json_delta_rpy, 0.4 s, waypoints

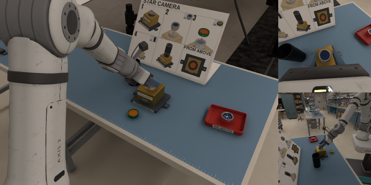R 544 386 960, 68 10 -72, 14 -99 -1, 54. Camera 155 -208 1499, 38 67 -64, 85 -52 -4

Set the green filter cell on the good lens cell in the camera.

{"arm": {"position": {"x": 0.1, "y": 0.0, "z": 6.9}, "rotation": {"roll": 0.1, "pitch": 0.1, "yaw": 0.0}, "grip": 0.53}}
